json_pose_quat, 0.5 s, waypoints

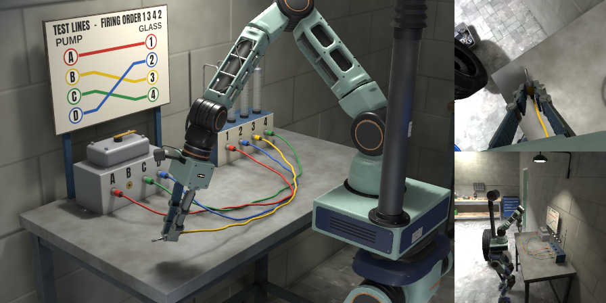R 321 409 940, 11 34 -94, 95 -32 0, 17. Base. Camera -641 1307 1627, 62 -70 -35, -75 -66 0
{"arm": {"position": [0.321, 0.409, 0.940], "rotation": [0.105, -0.798, -0.576, -0.146], "gripper": 0.017}, "base": [0.000, 0.000, 0.000]}

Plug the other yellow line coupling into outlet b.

{"arm": {"position": [0.413, 0.386, 0.973], "rotation": [0.066, -0.909, -0.378, -0.164], "gripper": 0.000}}
